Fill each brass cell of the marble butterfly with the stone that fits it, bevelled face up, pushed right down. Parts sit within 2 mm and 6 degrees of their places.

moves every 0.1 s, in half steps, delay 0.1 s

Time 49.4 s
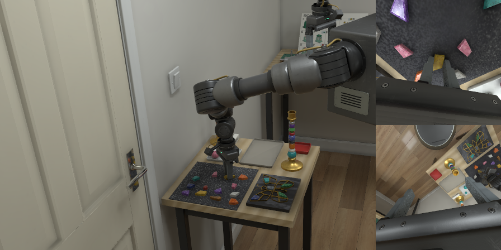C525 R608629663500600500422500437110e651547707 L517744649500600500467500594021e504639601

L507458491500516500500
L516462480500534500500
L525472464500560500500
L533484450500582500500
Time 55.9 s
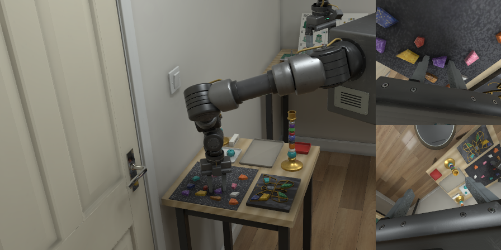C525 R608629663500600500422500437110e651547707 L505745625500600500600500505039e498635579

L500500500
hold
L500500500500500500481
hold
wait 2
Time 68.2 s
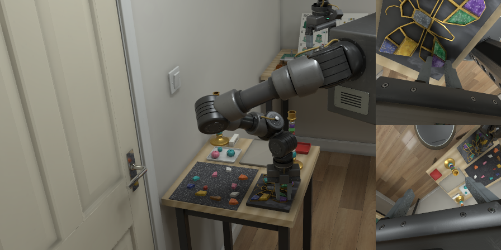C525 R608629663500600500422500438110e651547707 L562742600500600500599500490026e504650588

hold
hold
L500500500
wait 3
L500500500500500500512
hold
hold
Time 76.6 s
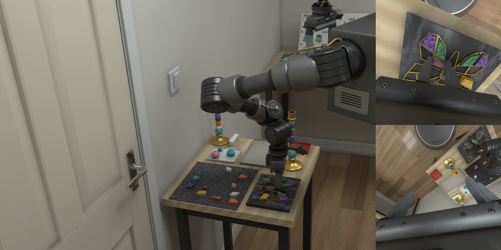C525 R608629663500600500422500437110e651547707 L562743622500600500471500404025e509642610

L500500500
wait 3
L500500500500500500513
hold
hold
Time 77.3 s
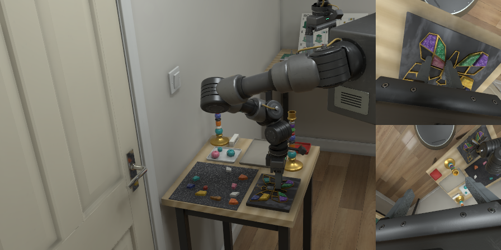C525 R608629663500600500422500437110e651547707 L562743622500600500471500404038e509642610

hold
L500496500
L500484500
L494474500500498500500
L476472504500492500500
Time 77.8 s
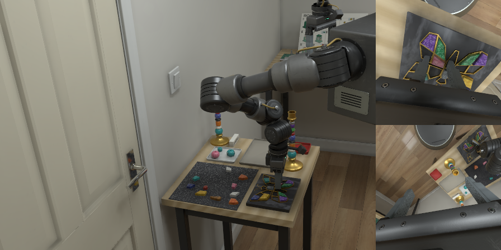C525 R608629663500600500422500437110e651547707 L562740622500600500472500404038e508640610

L453480510500484500500
L422488514500474500500
L398494519500466500500
L385496521500462500500
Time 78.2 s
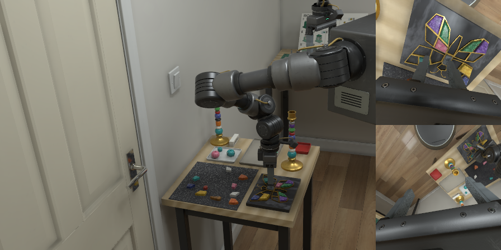C525 R608629663500600500422500437110e651547708 L549737625500600500486500401038e502633599

L383498522500460500500
L379498523501460502500
L381498525501460502500e489478468
L379498523500458500500e493482479
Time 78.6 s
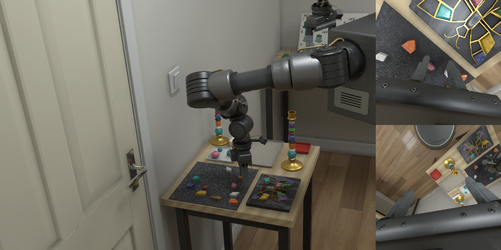C525 R608629663500600500422500437110e651547708 L524736629500600500516500401038e498628589

L381500523500460500500e496490489
L379500523501460502500
L381500523501460502500
L389504522500464500500
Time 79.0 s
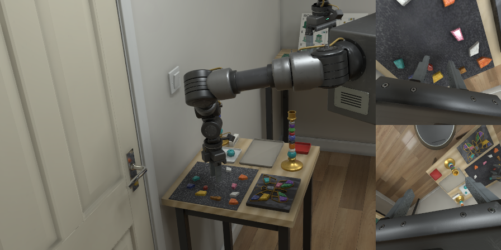C525 R608629663500600500422500437110e651547707 L498736635500600500545500410038e497627588

L407508518500468500500
L431510514501476502500
L456510509501486502500
L482506504501494502500
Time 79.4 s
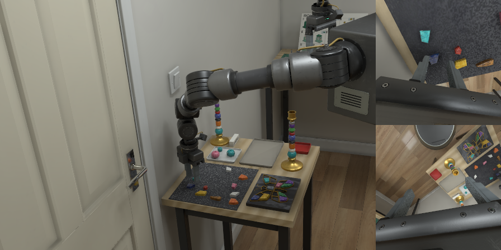C525 R607629663500600500422500437110e651547707 L480738638501600500562500422038e499630594

hold
hold
hold
L500514500500502500500
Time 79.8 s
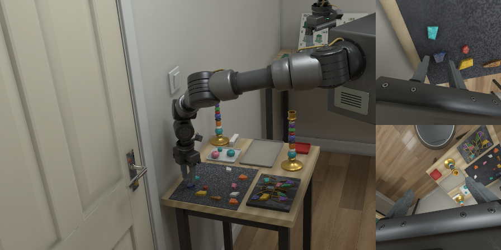C525 R608629663500600500422500437110e651547707 L478738638500600500564500423038e499631594

L500528500500504500500
L500532500
L501524502
L500514500
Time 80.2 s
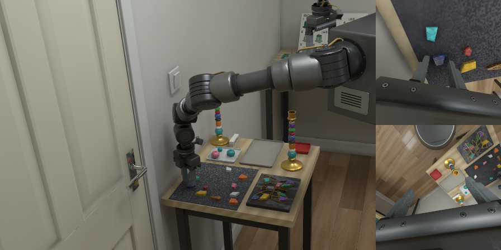C525 R607629663500600500422500437110e651547707 L478744638500600500562500422038e501635597

L500504500
hold
hold
L500500500500500500480
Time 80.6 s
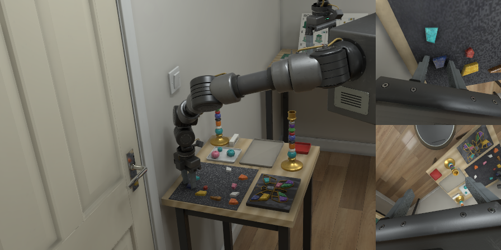C525 R608629663500600500422500437110e651547707 L478745638500600500562500422038e501635597

hold
hold
hold
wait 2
L500482500
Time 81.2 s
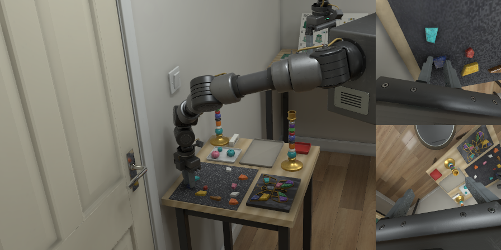C525 R608629663500600500422500437110e651547707 L478745638500600500562500422025e501635597

L504466499500498500500
L519460500500486500500
L542462500500472500500
L572472500500452500500
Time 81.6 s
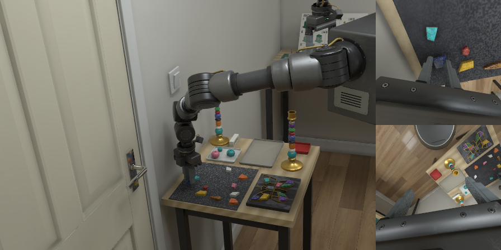C525 R607629663500600500422500437110e651547708 L481738638500600500568500426025e499630592

L600484501500432500500
L619494501500420500500
L623496501500416500500
L630498501499412498500e508524510
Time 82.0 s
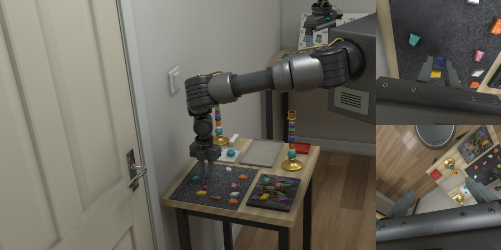C525 R608629663500600500422500437110e651547708 L506735638499600500597501476025e498633588

L630500501499412498500e512528523
L628500502499412498500e516532533
L627502500499412498500e521536541
L619506501500416500500
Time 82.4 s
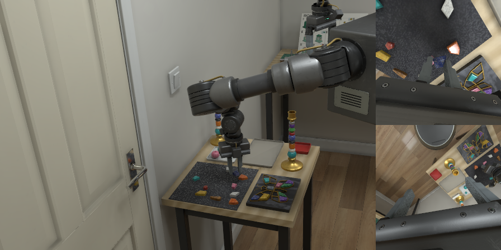C525 R608629663500600500422500437110e651547707 L530735639500600500595500531025e502639594

L608512500500424500500e531534557
L582516499500444500500e527520554
L553516500500462500500e520514538
L528512501499480498500e510510518
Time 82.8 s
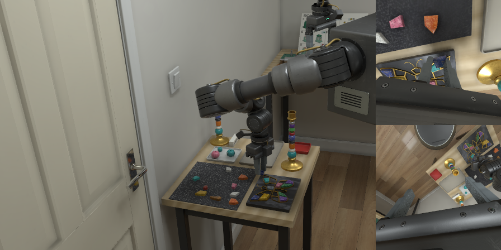C525 R608629663500600500422500437110e651547707 L550737639499600500570500572025e507645605

hold
L499500498
hold
L500500500
